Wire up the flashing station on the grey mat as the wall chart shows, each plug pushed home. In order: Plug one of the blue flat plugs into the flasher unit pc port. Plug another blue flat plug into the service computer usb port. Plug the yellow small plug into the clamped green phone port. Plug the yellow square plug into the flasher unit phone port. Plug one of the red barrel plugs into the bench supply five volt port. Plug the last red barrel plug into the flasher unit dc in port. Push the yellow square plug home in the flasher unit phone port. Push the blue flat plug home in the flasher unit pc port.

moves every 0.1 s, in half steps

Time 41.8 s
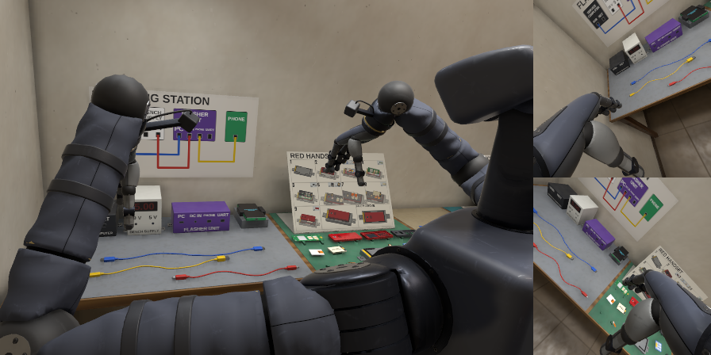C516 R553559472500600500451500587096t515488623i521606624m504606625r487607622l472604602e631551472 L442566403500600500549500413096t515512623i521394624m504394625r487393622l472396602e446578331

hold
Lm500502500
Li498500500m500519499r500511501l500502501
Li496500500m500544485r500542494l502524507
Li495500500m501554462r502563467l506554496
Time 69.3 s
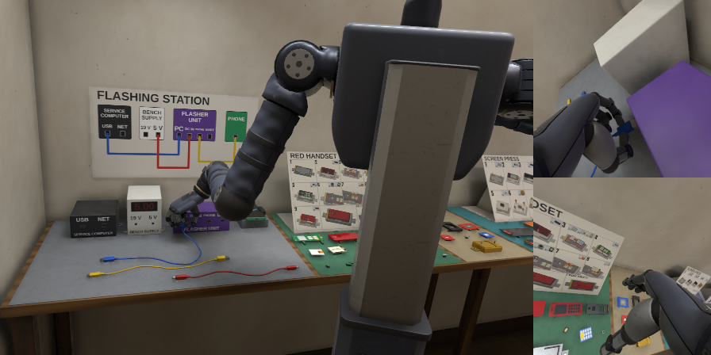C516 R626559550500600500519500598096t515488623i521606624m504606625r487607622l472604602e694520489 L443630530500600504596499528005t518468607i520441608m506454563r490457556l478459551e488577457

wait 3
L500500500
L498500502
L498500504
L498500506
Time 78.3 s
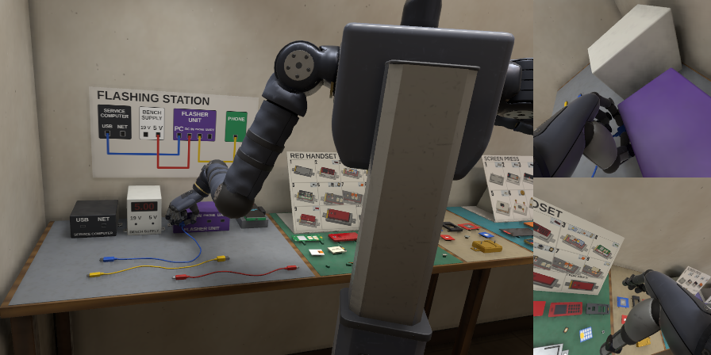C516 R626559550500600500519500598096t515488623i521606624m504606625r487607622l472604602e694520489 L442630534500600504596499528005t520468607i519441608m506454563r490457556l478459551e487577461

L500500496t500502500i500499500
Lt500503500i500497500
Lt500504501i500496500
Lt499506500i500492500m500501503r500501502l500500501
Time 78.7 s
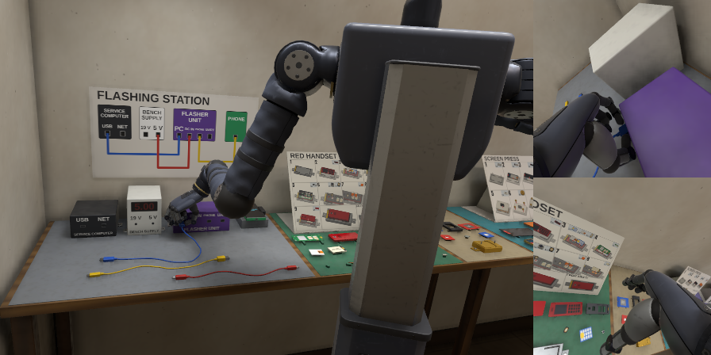C516 R626559550500600500519500598096t515488623i521606624m504606625r487607622l472604602e694520489 L442630533500600504596499529012t520473608i520437608m506455563r490457556l478459551e487577461

Lt498505499i499493499m500501506r500503503l500501504
Lt498501499i498496500m500500506r500502506l500501503
Lt498499499i498499500m500500506r500501504l501502505
Lm500501505r500500503l501500503
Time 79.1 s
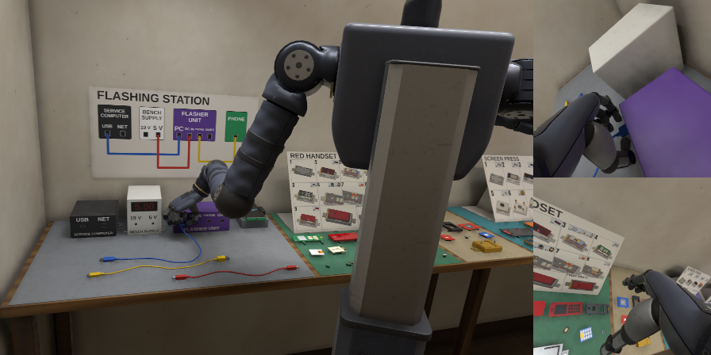C516 R626559550500600500519500598096t515488623i521606624m504606625r487607622l472604602e694520489 L442630534500600504596499529016t518475607i518432608m506456571r490460562l478461556e487577461

Lm500501504r500500502l500500503
Lr500500502l500500502
Lm500500501r500500502
Lr500500502
Lr500500502l501500501
L500496498
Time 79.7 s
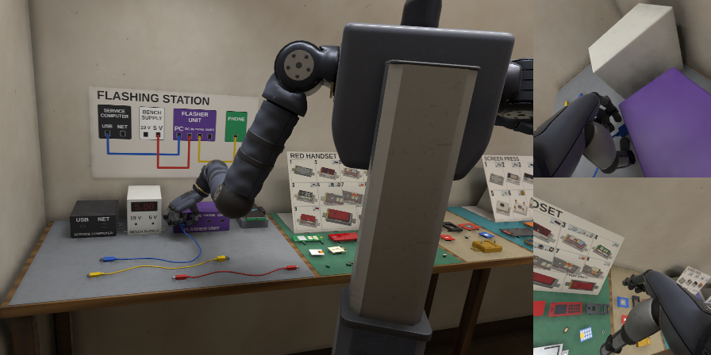C516 R626559550500600500519500598096t515488623i521606624m504606625r487607622l472604602e694520489 L442630534500600504596499529016t517475606i517432608m506456574r490460566l479461559e487577461

L502486496
L502480492498498500500
L502478490498496500500
L502476490498496500500
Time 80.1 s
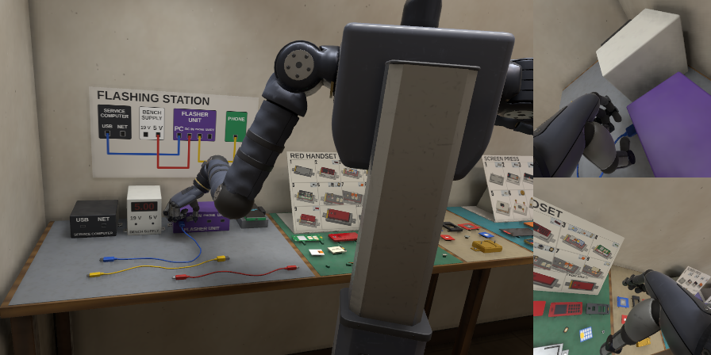C516 R626559550500600500519500598096t515488623i521606624m504606625r487607622l472604602e694520489 L442625532500600503595499530016t517475606i517432608m506456574r490460566l479460560e487577460

L502480488498496500500
L500486488498494500500
L500492484498492500500
L499496482500490500500
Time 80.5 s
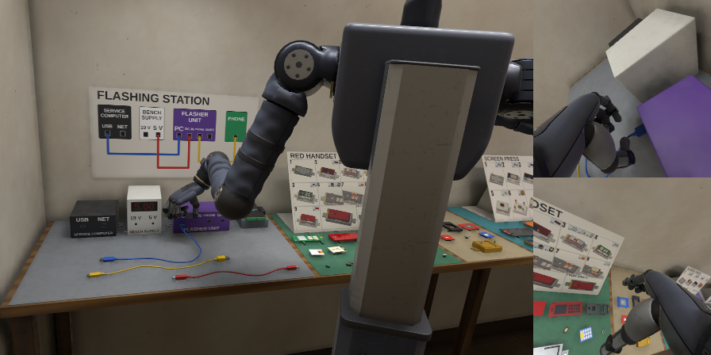C516 R626559550500600500519500598096t515488623i521606624m504606625r487607622l472604602e694520489 L443622529500600502594500535016t517475606i517432608m506456574r490460566l479460560e487577459

L495498478500488500500
L489498478498484500500
L485498476498478500500
L481498471500474500500
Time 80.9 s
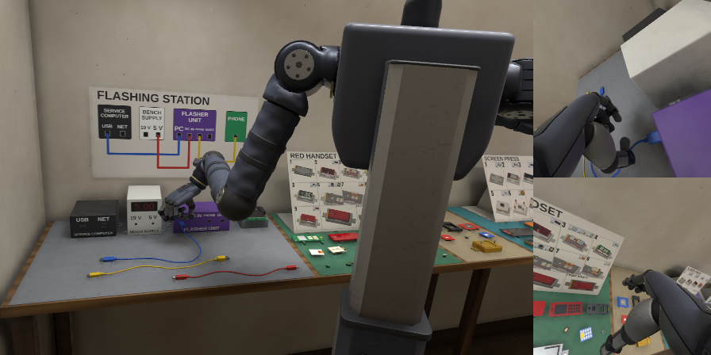C516 R626559550500600500519500598096t515488623i521606624m504606625r487607622l472604602e694520489 L440622524499600501589500546016t517475606i517432608m506456574r490460566l479460560e489577459

L475498467500472498500e496498502
L473498465498470498500
L469498463498468500500
L467498463500466500500
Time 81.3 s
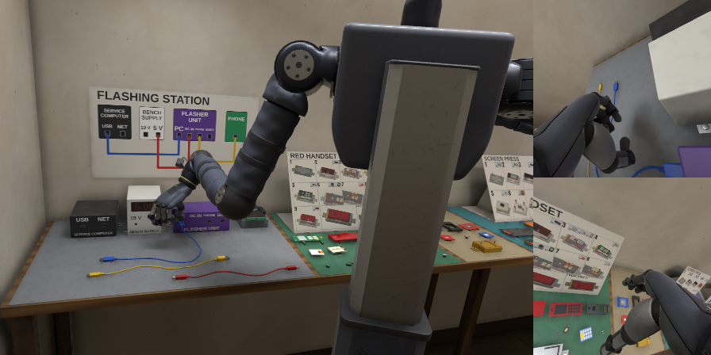C516 R626559550500600500519500598096t515488623i521606624m504606625r487607622l472604602e694520489 L434622515500600501574499568016t517475606i517432608m506456574r490460566l479460560e488577460

L467498465500464500500
L467500465498464500500
L465500465498464500500
L467500467500464500500
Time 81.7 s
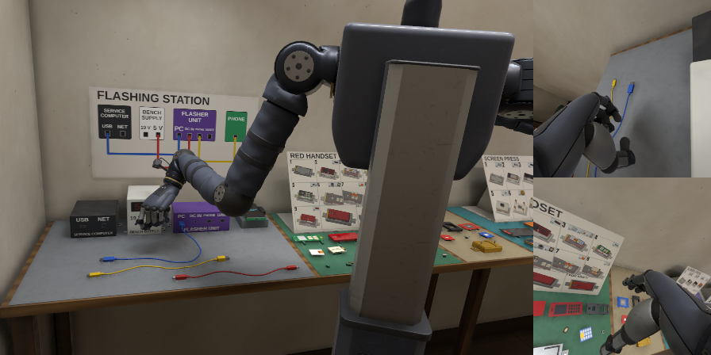C516 R626559550500600500519500598096t515488623i521606624m504606625r487607622l472604602e694520489 L426622507500600501552499585016t517475606i517432608m506456574r490460566l479460560e487576463

L469500469500466500500
L471500471498468500500
L473500473498470500500
L475504473500472502500
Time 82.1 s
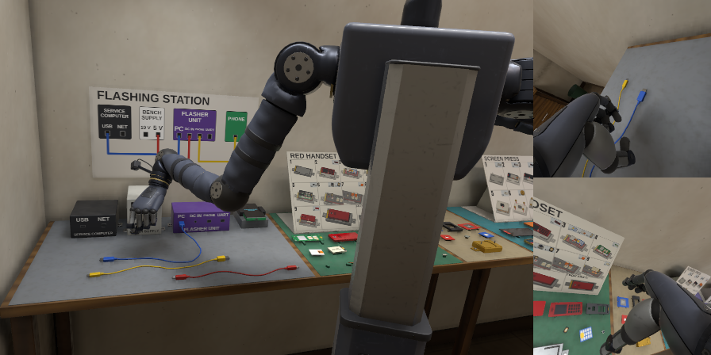C516 R626559550500600500519500598096t515488623i521606624m504606625r487607622l472604602e694520489 L420622501500600500530500595016t517475606i517432608m506456574r490460566l479460560e484575468

L475508475500472502500e482490511
L475510475500472500500
L477510475500472500500
L477512477500474500500
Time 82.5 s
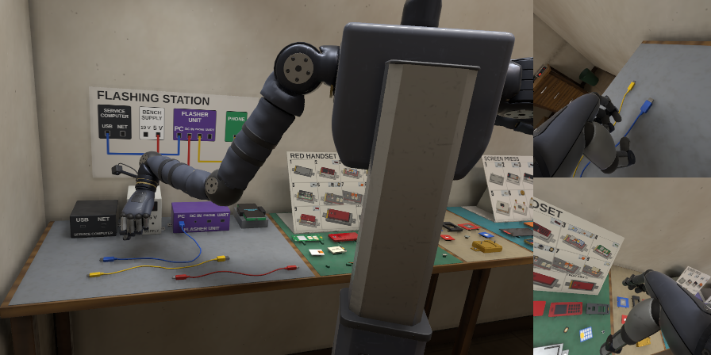C516 R626559550500600500519500598096t515488623i521606624m504606625r487607622l472604602e694520489 L415624496500600501509499600016t517475606i517432608m506456574r490460566l479460560e480573471

L477514479498476500500
L477516481498476500500
L478516483500476500500
L480514483500478500500
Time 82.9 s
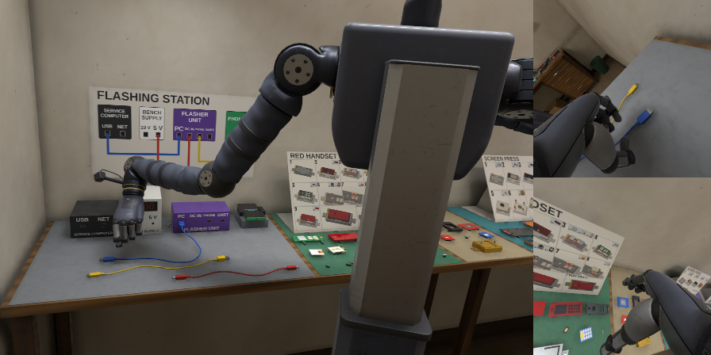C516 R626559550500600500519500598096t515488623i521606624m504606625r487607622l472604602e694520489 L410628491501600500490500600016t517475606i517432608m506456574r490460566l479460560e475569475

L480514483500480500500
L480514485500480502500
L482514485500482502500
L484512488500484500500
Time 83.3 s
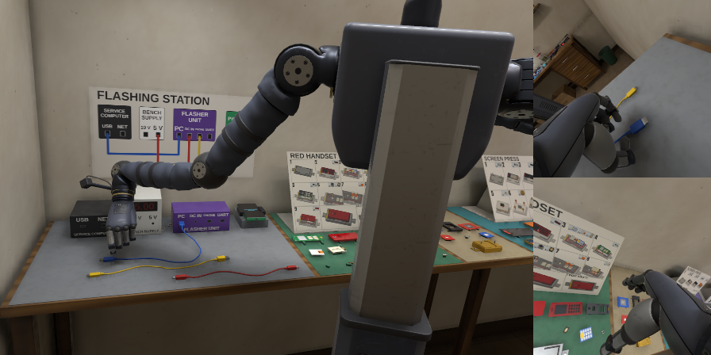C516 R626559550500600500519500598096t515488623i521606624m504606625r487607622l472604602e694520489 L406631488500600500476500597016t517475606i517432608m506456574r490460566l479460560e470565479

L486510490500486500500
L490508494500490500500
hold
hold
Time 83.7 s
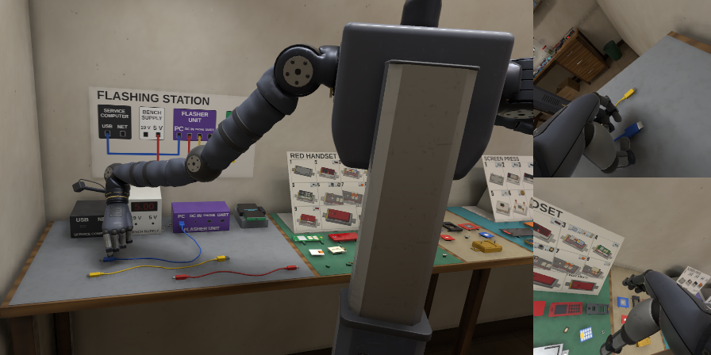C516 R626559550500600500519500598096t515488623i521606624m504606625r487607622l472604602e694520489 L404633487500600500470500595016t517475606i517432608m506456574r490460566l479460560e466561481

hold
L500506498
L498512498500502500500
L496516500
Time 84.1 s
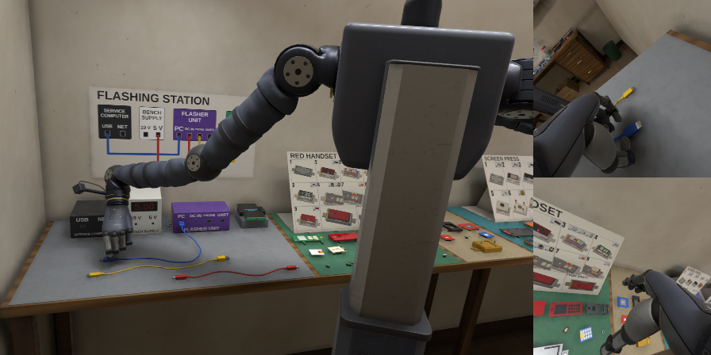C516 R626559550500600500519500598096t515488623i521606624m504606625r487607622l472604602e694520489 L404634487500600500471500596016t517475606i517432608m506456574r490460566l479460560e466561481

L498516500500502502500
L498514498
L500514498
L500510500
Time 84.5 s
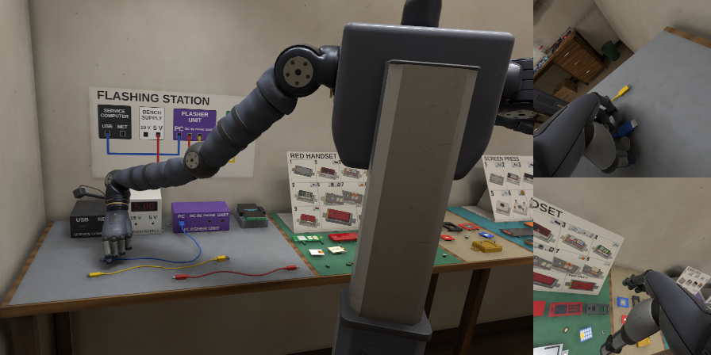C516 R626559550500600500519500598096t515488623i521606624m504606625r487607622l472604602e694520489 L404638487499600500471500596016t517475606i517432608m506456574r490460566l479460560e465560482

L500508500
hold
hold
L500500500
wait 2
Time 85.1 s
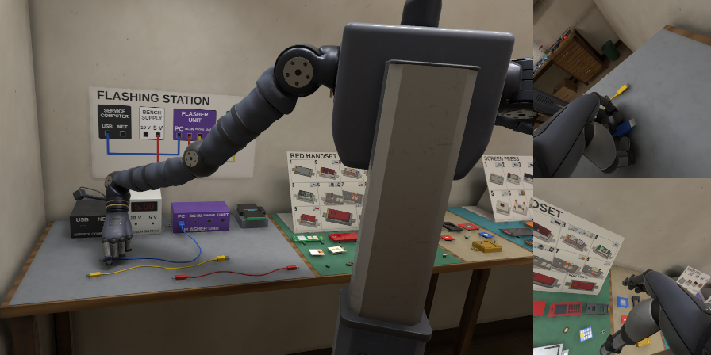C516 R626559550500600500519500598096t515488623i521606624m504606625r487607622l472604602e694520489 L403639487499600500472500596016t517475606i517432608m506456574r490460566l479460560e464559483

hold
L500500500
L500502500
hold
L500502500
L500504500
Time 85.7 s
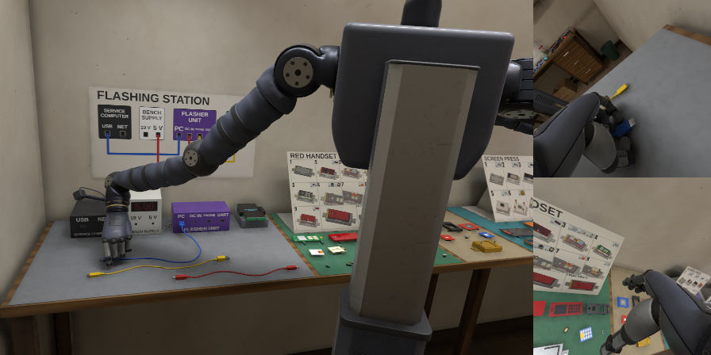C516 R626559550500600500519500598096t515488623i521606624m504606625r487607622l472604602e694520489 L403639487499600500471500596016t517475606i517432608m506456574r490460566l479460560e464559483

hold
hold
hold
Lt500495500i500505500
hold
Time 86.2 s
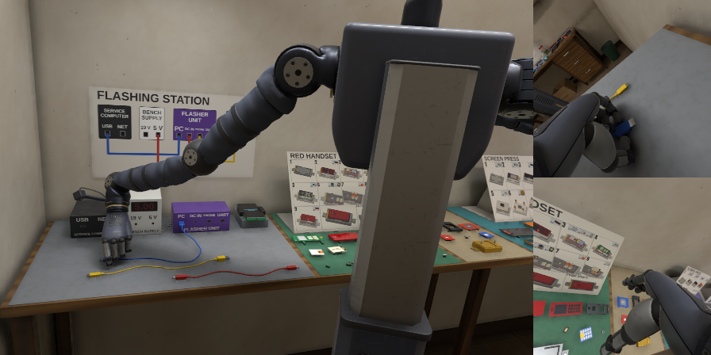C516 R626559550500600500519500598096t515488623i521606624m504606625r487607622l472604602e694520489 L403639487499600500471500596012t517472606i517434608m506456574r490460566l479460560e464558483

Li500505500
L502502500t500498500i500505500
hold
L500502500t500498500i500505500
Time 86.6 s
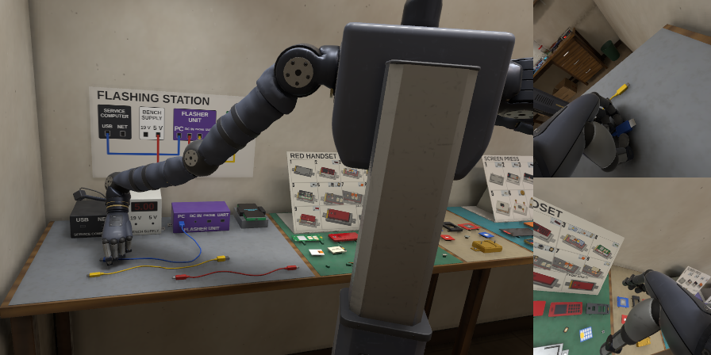C516 R626559550500600500519500598096t515488623i521606624m504606625r487607622l472604602e694520489 L404639487499600500471500596007t517469606i518439607m506456574r490460566l479460560e464559483

Lt500497500
Lt500501500i500501500
Lt500499499i500502499m500500499r500500499l500500499
Lt501498498i501503498m500500497r500500497l500500497
Lt501496498i501504498
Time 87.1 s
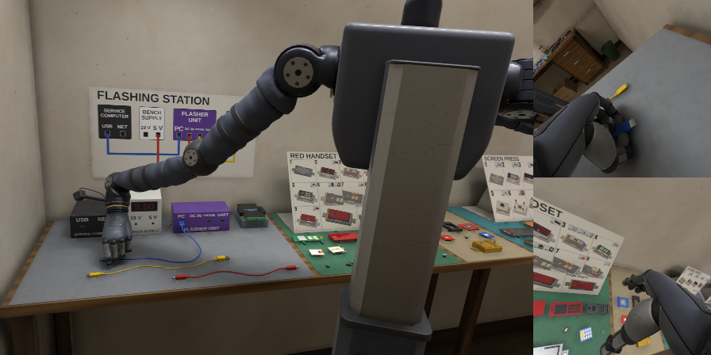C516 R626559550500600500519500598096t515488623i521606624m504606625r487607622l472604602e694520489 L404639487499600500471500596005t518468606i518439607m507456572r490460564l479460558e464558483

Lm500500497r500500497l501500497
Lm500500497r500500497
Lm500500497r500500497l500500498
Li500504499m500500497r500500497l500500498
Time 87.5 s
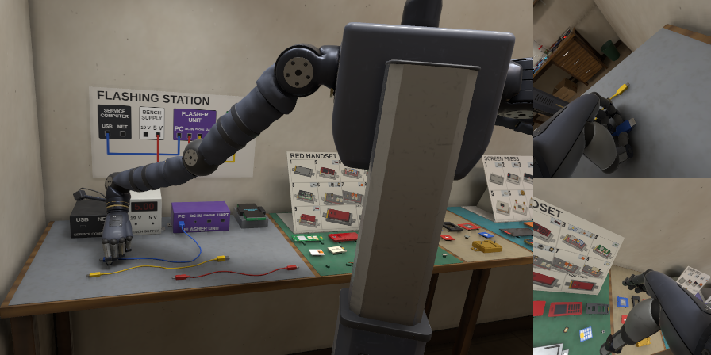C516 R626559550500600500519500598096t515488623i521606624m504606625r487607622l472604602e694520489 L404639487499600500471500596005t518468606i518439607m507456568r490460560l479460555e464558483

hold
Lm500500497r500499498l500499498
hold
hold
Lt500495498i502508497r499498500
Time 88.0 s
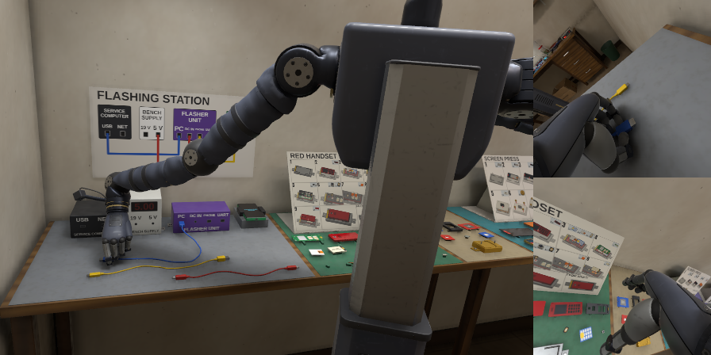C516 R626559550500600500519500598096t515488623i521606624m504606625r487607622l472604602e694520489 L403639487499600500472500596005t518467606i518439607m507456565r491459558l479459553e464558483

Lt500490495i502512494m500499500
Lt501488494i503514493m500499499r499499499l500499499
Lt501487494r500499498
L500498500
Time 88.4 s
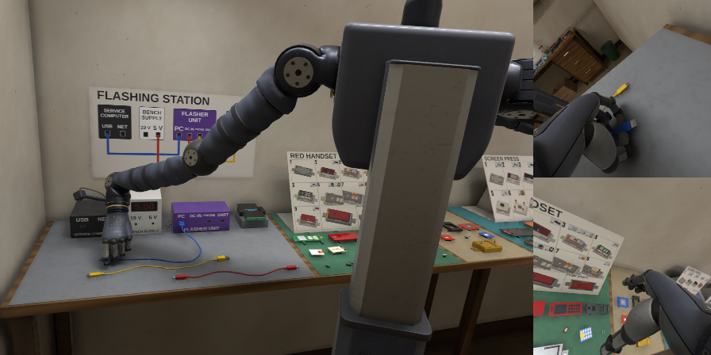C516 R626559550500600500519500598096t515488623i521606624m504606625r487607622l472604602e694520489 L404639487499600500471500596004t518468606i523441608m507455564r490457557l478459552e464558483

L500492500m500500499l500500499
L500488498t501486493i497513492
L500484498
L500484500
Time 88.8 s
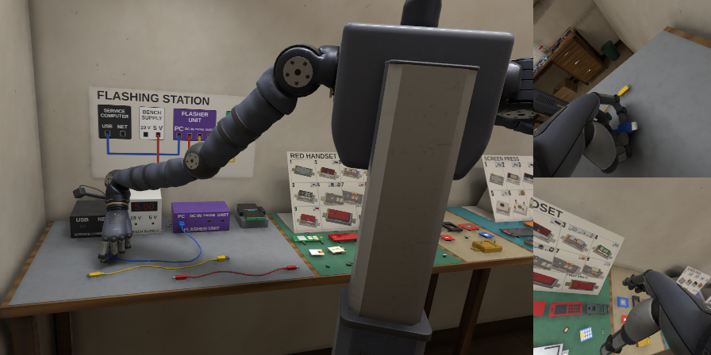C516 R626559550500600500519500598096t515488623i521606624m504606625r487607622l472604602e694520489 L403637487499600500472500596004t517467607i526441608m507455563r490457556l478459551e465560482

L500484500
L500486500t504486492i495513491
L500488498
L498490498500502500500
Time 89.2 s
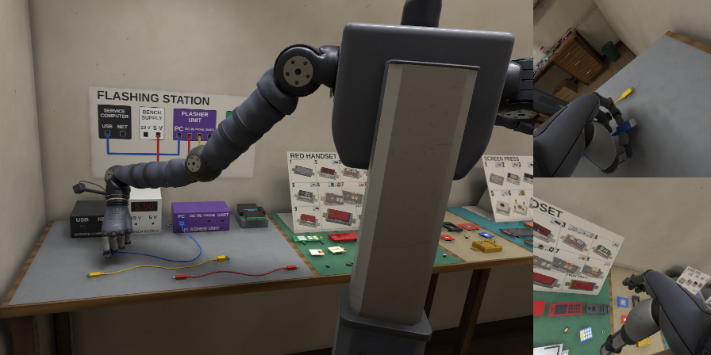C516 R626559550500600500519500598096t515488623i521606624m504606625r487607622l472604602e694520489 L403634487499600500472500596005t518467607i518440608m507455563r490457556l478459551e466562480

L498492500500504500500i503514492
L496492500500510500500
L492492498500514500500
L488492498500518500500
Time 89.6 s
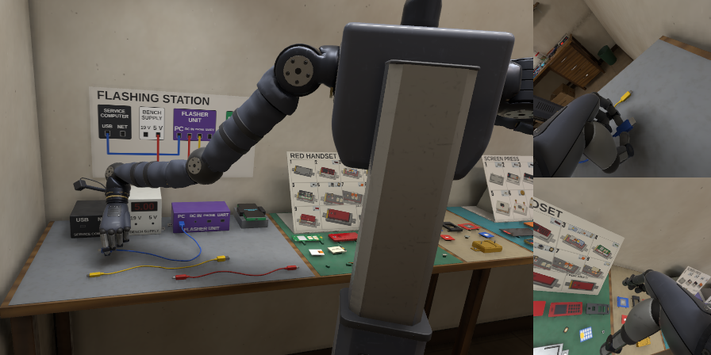C516 R626559550500600500519500598096t515488623i521606624m504606625r487607622l472604602e694520489 L402632486499600500478500598004t519467607i518440608m507455563r490457556l478459551e467563479

L484492500500524500500
L482494499500528500500
L480494497500532502500
L480494497500534502500
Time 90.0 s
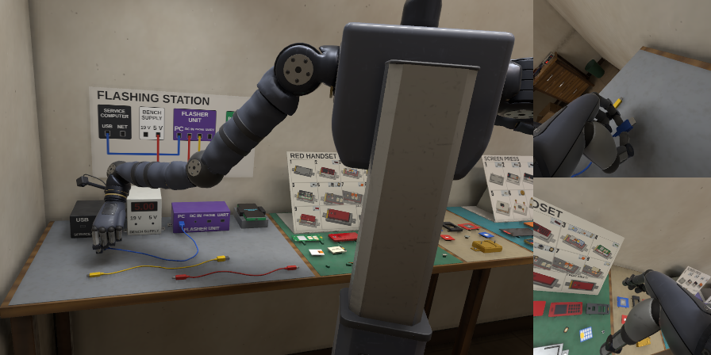C516 R626559550500600500519500598096t515488623i521606624m504606625r487607622l472604602e694520489 L398631486499600500499500600004t520467606i518440608m507455563r490457556l478459551e468564475

L480494497500536500500
L478496499500536500500
L478496499500536502500
L480498499500534502500
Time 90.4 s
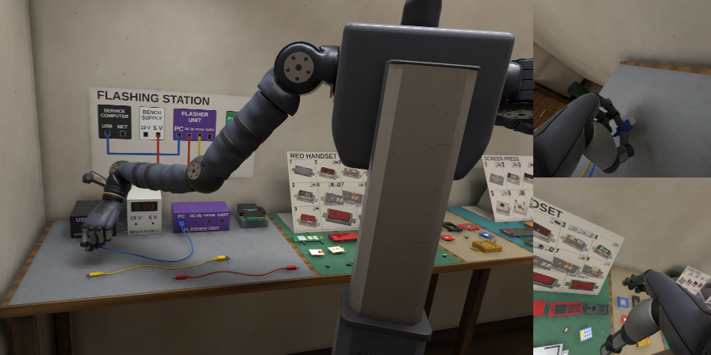C516 R626559550500600500519500598096t515488623i521606624m504606625r487607622l472604602e694520489 L393629486499600500527500596005t520467607i518440608m507455563r490457556l478459551e469566470

L484498500502532500500
L484500500502530500500
L484500500500528502500
L486500502500528502500
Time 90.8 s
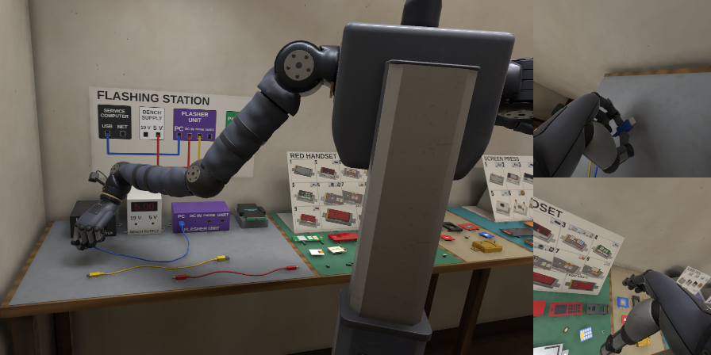C516 R626559550500600500519500598096t515488623i521606624m504606625r487607622l472604602e694520489 L390629486499600501548500588005t520467607i518440608m507455563r490457556l478459551e469567464

L486500502502528500500
L486500502502526500500t500487493
L488500500500526502500
L488500500500526502500
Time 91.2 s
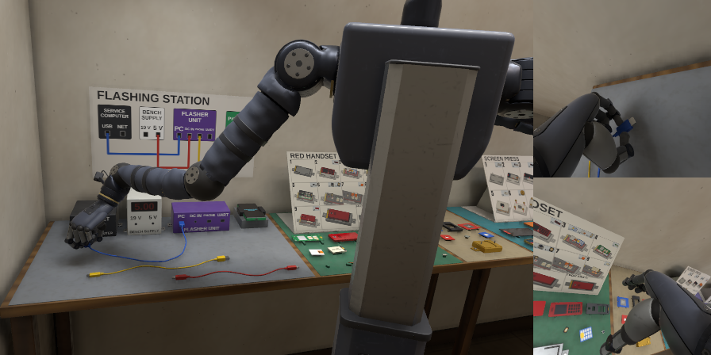C516 R626559550500600500519500598096t515488623i521606624m504606625r487607622l472604602e694520489 L387630486498600502565500576005t519468607i518440608m507455563r490457556l478459551e470567459

L488500502502526500500
L488500504502526500500
L488500504500524502500
L488500502500522502500
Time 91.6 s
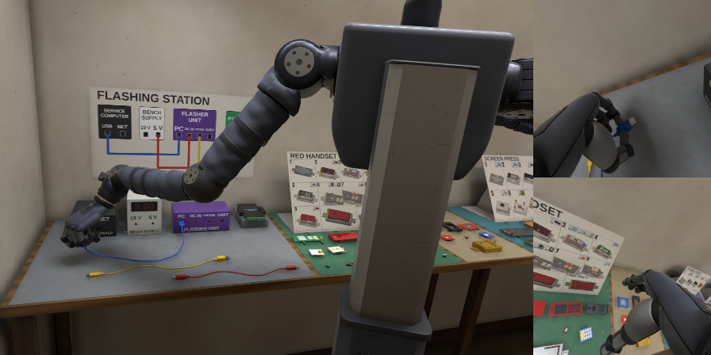C516 R626559550500600500519500598096t515488623i521606624m504606625r487607622l472604602e694520489 L384630487498600502579500561005t519468607i518440608m507455563r490457556l478459551e470566455

L490500502502522500500
L490500502502522500500
L490500502500522500500
L492502502500520500500
